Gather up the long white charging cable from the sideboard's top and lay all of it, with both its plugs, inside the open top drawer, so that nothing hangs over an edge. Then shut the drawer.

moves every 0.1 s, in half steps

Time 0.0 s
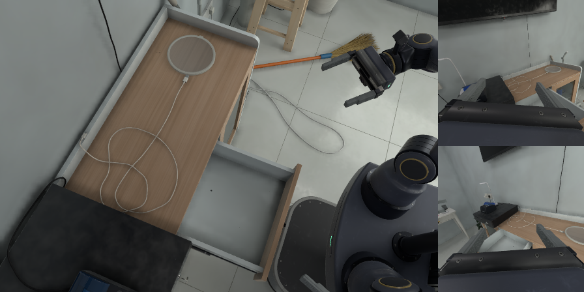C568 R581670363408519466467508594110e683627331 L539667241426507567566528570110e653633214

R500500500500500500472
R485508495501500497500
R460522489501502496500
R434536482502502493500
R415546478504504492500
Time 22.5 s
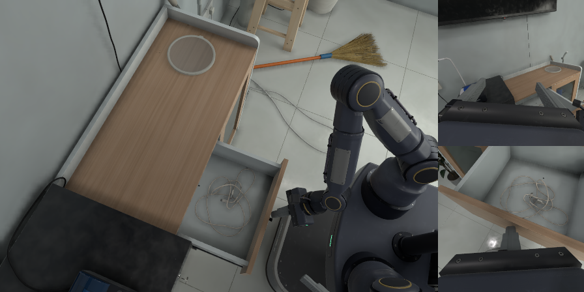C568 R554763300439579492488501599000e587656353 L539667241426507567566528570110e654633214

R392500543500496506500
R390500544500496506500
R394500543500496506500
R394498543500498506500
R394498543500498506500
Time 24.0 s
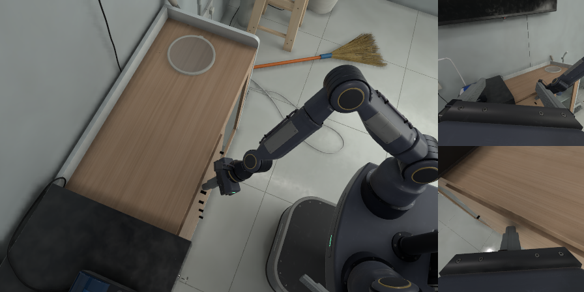C568 R500764322434574485479500598000e584662356 L539667241426507567566528570110e653633214

R483496506
R485496505
R485496505
R485496505
hold
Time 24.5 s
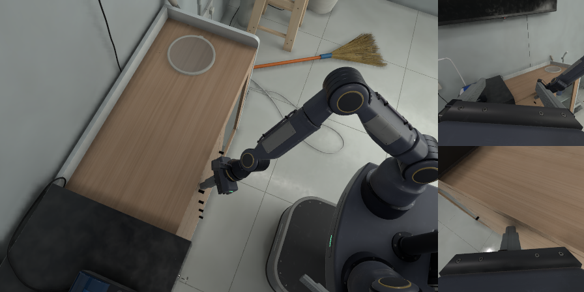C568 R498764322435574485479501598000e584662354 L539667241426507567566528570110e653633214

hold
R521488492501502502540
R552478479501502502540
R579460467500500500540
R584446467500500500540
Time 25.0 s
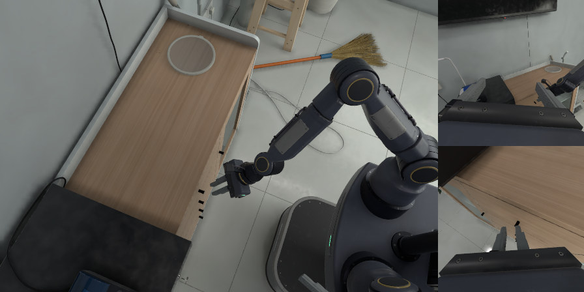C568 R510758318434574486480500598026e588658359 L539667241426507567566528570110e653633214

R571442472500500500540
R550450480500500500540
R526470489500500500532
hold
hold
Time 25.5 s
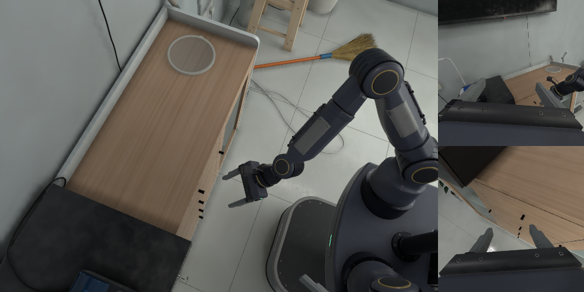C568 R518750314434574486480500598080e596649358 L539667241426507567566528570110e653633214

hold
R503498501
hold
hold
hold
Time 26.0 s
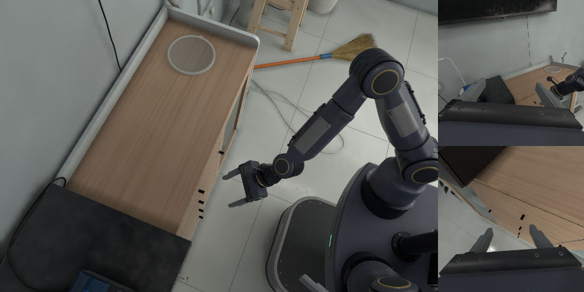C568 R519750314434574486480500598080e596649358 L539667241426507567566528570110e653633214

hold
hold
hold
hold
hold
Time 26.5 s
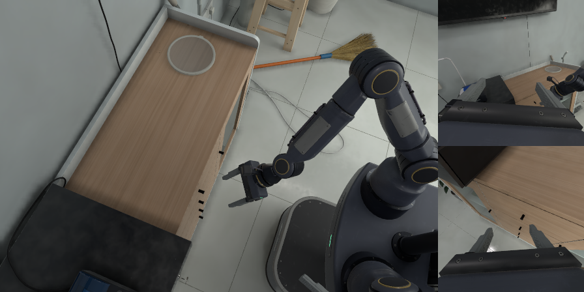C568 R519750314434574486480500598080e596649358 L539667241426507567566528570110e653633214

done
